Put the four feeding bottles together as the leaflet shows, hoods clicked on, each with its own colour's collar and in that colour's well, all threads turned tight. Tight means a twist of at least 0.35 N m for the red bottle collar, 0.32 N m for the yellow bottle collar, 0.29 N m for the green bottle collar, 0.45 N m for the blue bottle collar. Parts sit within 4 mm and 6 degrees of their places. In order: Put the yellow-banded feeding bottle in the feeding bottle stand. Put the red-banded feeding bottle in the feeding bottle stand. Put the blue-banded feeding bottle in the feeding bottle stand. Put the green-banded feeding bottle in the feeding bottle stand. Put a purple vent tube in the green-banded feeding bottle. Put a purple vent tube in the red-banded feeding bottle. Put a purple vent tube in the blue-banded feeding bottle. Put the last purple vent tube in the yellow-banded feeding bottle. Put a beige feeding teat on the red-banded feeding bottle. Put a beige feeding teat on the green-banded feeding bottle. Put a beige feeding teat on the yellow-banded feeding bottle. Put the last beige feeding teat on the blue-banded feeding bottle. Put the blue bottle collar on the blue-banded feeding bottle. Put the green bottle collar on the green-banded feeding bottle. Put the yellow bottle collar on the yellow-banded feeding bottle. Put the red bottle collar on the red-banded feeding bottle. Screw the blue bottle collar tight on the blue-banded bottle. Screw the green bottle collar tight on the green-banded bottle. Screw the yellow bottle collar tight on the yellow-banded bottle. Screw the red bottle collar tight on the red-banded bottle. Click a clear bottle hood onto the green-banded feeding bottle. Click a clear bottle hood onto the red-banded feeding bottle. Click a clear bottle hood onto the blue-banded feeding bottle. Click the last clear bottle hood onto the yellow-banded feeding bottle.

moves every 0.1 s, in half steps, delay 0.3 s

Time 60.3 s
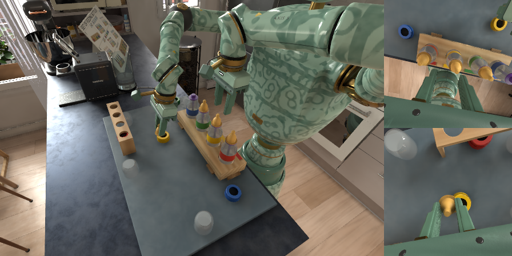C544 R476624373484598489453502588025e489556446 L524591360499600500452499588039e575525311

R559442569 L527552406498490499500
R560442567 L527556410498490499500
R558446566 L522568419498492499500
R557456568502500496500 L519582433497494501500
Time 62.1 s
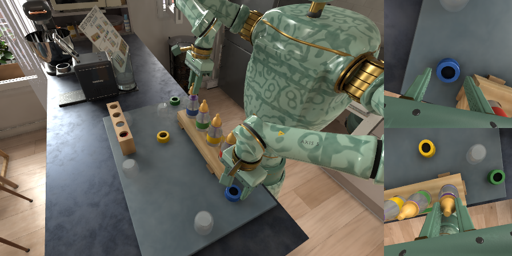C544 R503604404485598491454501589025e490540477 L534633322499600500442499581059e593554288

R502518501 L502518501
R502518501 L502508501
hold
hold
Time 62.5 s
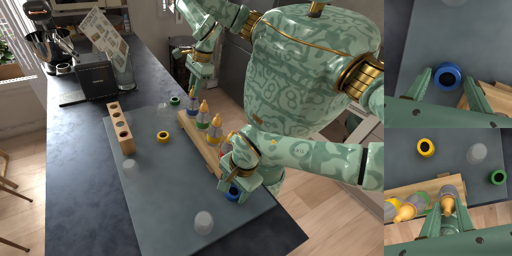C544 R503607404484598491454500589025e490541476 L534641323500600501441499581059e591558288

hold
L500498500500500500477
hold
hold
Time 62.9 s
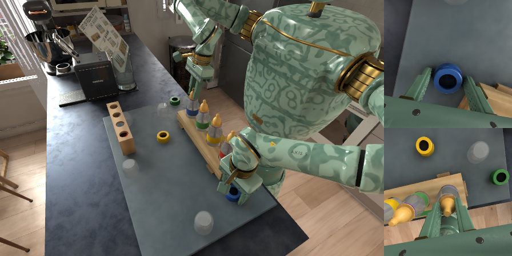C544 R503610404484598491454501589025e489542476 L534642323500600501441499581059e591559288

hold
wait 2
R499502502500500500513
hold
hold
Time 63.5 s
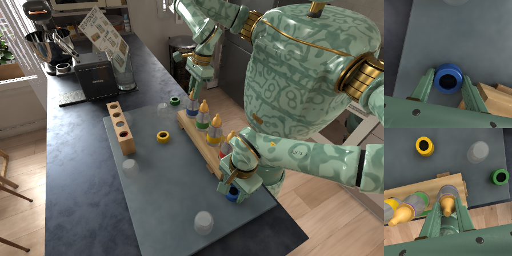C544 R503610404484598491454501589025e489542476 L534642323500600501441499581047e591559288

L502500501
R503484499 L502486501
R503460499 L502458501
R500430500 L500428500
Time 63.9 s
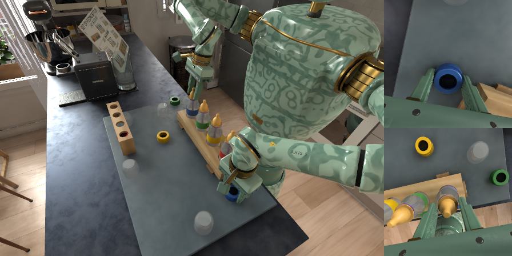C544 R503610404484598491454501589038e489543476 L534642323500600501441499581047e591559288

R498408504 L500406500500500500500
R490424519502500496500 L499392502
R473472547504500493500 L499388502
R459522566505500491527 L495390509
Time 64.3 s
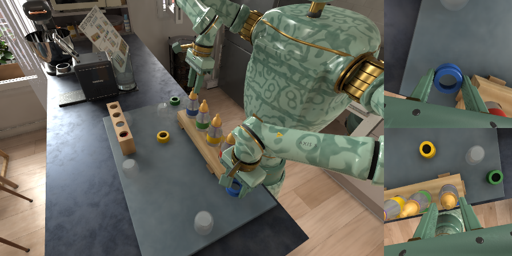C544 R503600404484598491454501589038e491539477 L534632323499600501441499581047e593555288

R456554572506500489500 L491394522500500500500
R459570569506500489500 L483410545499500502500
R462576568505500491500 L474434572
R463578566504500493500 L465458592496500503500
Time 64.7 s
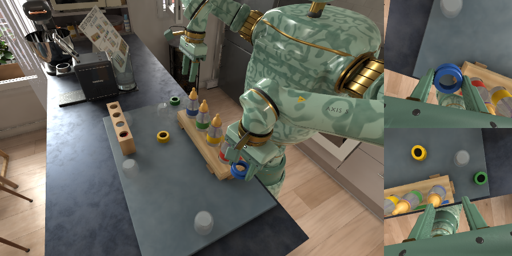C544 R497597414489599493453501588063e494537487 L533609324499600501441499581047e597543289

R462580564506500492500 L461474601
R465582558505500494500 L460482603497500505500
R472584549503500495500 L460486603499500506500
R481576535502500496500 L462486602499500506500
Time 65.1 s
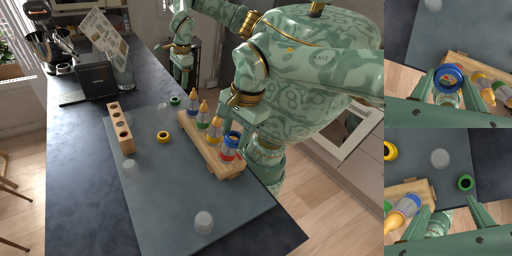C544 R489613428496600496453502588065e495547500 L528597339498600498441500581047e589532297

R491564522 L461486604498500504500
R495542509503500499500 L461486604497500505500
R499518502 L461488604499500506500
L462486602499500506500
